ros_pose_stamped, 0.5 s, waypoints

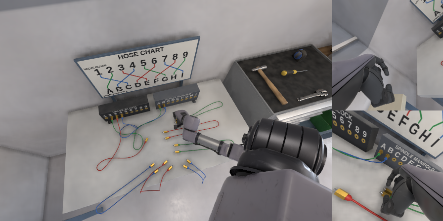R 330 -413 27, 8 9 -99, 72 -69 0, 12, tips 16 27 108, 23 66 109, 5 44 74, -11 40 66, -27 37 59. L 406 311 296, 48 16 -86, -87 21 -45, 12, tips 16 -28 108, 23 -66 109, 5 -43 74, -11 -40 66, -27 -38 59. Base. Head -58 62. Camera 194 -55 896, 25 -40 -88, -85 -52 0
right_pose: {position: {x: 0.3304, y: -0.4134, z: 0.0273}, orientation: {x: -0.918, y: -0.392, z: -0.056, w: 0.024}}
right_gripper: {position: 0.0125}
right_thumb: {thumb_x: 0.0156, thumb_y: 0.0273, thumb_z: 0.1085}
right_index: {index_x: 0.0226, index_y: 0.0656, index_z: 0.1094}
right_middle: {middle_x: 0.0050, middle_y: 0.0439, middle_z: 0.0743}
right_ring: {ring_x: -0.0113, ring_y: 0.0402, ring_z: 0.0664}
right_little: {little_x: -0.0270, little_y: 0.0374, little_z: 0.0593}
left_pose: {position: {x: 0.4063, y: 0.3111, z: 0.2958}, orientation: {x: -0.621, y: 0.739, z: -0.098, w: 0.242}}
left_gripper: {position: 0.0118}
left_thumb: {thumb_x: 0.0158, thumb_y: -0.0277, thumb_z: 0.1079}
left_index: {index_x: 0.0226, index_y: -0.0658, index_z: 0.1093}
left_middle: {middle_x: 0.0050, middle_y: -0.0432, middle_z: 0.0739}
left_ring: {ring_x: -0.0113, ring_y: -0.0398, ring_z: 0.0659}
left_little: {little_x: -0.0271, little_y: -0.0377, little_z: 0.0592}
base: {forward: 0.0000, left: 0.0000, turn_left: 0.000}
head: {pan: -1.018, tilt: 1.083}

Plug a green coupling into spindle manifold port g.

right_pose: {position: {x: 0.3388, y: -0.4038, z: -0.0010}, orientation: {x: -0.916, y: -0.397, z: -0.056, w: 0.024}}
right_gripper: {position: 0.0118}
right_thumb: {thumb_x: 0.0155, thumb_y: 0.0268, thumb_z: 0.1086}
right_index: {index_x: 0.0231, index_y: 0.0664, index_z: 0.1095}
right_middle: {middle_x: 0.0050, middle_y: 0.0438, middle_z: 0.0742}
right_ring: {ring_x: -0.0113, ring_y: 0.0402, ring_z: 0.0665}
right_little: {little_x: -0.0269, little_y: 0.0375, little_z: 0.0592}
left_pose: {position: {x: 0.4058, y: 0.3108, z: 0.2954}, orientation: {x: -0.621, y: 0.739, z: -0.099, w: 0.242}}
left_gripper: {position: 0.0116}
left_thumb: {thumb_x: 0.0158, thumb_y: -0.0275, thumb_z: 0.1079}
left_index: {index_x: 0.0232, index_y: -0.0658, index_z: 0.1093}
left_middle: {middle_x: 0.0050, middle_y: -0.0432, middle_z: 0.0737}
left_ring: {ring_x: -0.0115, ring_y: -0.0407, ring_z: 0.0655}
left_little: {little_x: -0.0274, little_y: -0.0379, little_z: 0.0590}
base: {forward: 0.0000, left: -0.0001, turn_left: 0.000}
head: {pan: -1.017, tilt: 1.083}
